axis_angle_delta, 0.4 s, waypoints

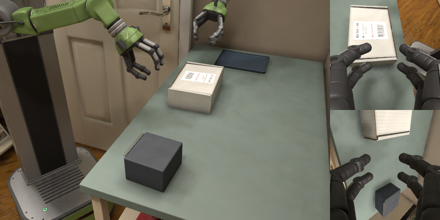R 497 254 154, 56 38 -74, 62 41 67, 45, tips 18 -31 147, 18 31 147, -18 30 147, -18 -30 147. L 420 556 171, 28 -72 -63, -89 -44 11, 44, tips 19 30 147, 18 -30 147, -18 -31 147, -18 31 147. Base. Camera 1243 -262 597, -66 51 -55, 61 79 0

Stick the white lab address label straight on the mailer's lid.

done
